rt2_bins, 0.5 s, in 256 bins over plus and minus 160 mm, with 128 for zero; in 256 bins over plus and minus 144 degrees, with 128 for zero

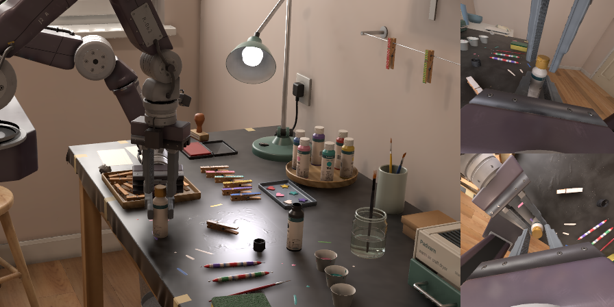R 408 -132 106, 0 0 -100, 75 -66 0, 38. L 407 -134 55, -26 -94 -23, -96 27 0, 30. Camera -61 -1534 699, 38 86 -33, 92 -40 3

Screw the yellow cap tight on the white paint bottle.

0 128 129 127 128 128 128 213 128 128 128 128 128 128 196
